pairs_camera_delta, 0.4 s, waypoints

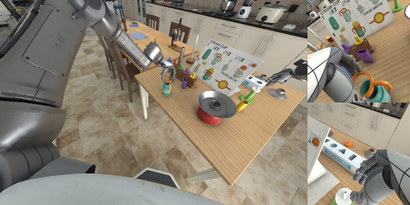R 724 -124 642, -28 41 87, 66 -57 48, 23, tips 15 31 134, 25 70 135, 7 71 135, -11 43 71. L 100 -169 727, 4 68 73, -81 45 -37, 54, tips 13 -15 134, 26 -84 135, 6 -85 135, -11 -47 60. Base. Head 12 50. Camera 1344, 0 -64 -77

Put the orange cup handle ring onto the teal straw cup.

R: position x=-2 y=-2 z=+0 rotation rx=-0.2 ry=-0.3 rz=+0.1 grip=-1 thumb thumb_x=+0 thumb_y=+1 thumb_z=+0 middle middle_x=+0 middle_y=-1 middle_z=+0 ring ring_x=+0 ring_y=+0 ring_z=+0 | L: position x=-1 y=+0 z=+2 rotation rx=-0.1 ry=+0.0 rz=+0.0 grip=-15 thumb thumb_x=+0 thumb_y=-15 thumb_z=-2 index index_x=-1 index_y=+8 index_z=-1 middle middle_x=+0 middle_y=+7 middle_z=-2 ring ring_x=+0 ring_y=+1 ring_z=+0 | base forward=+0 left=+0 turn_left=+0.0
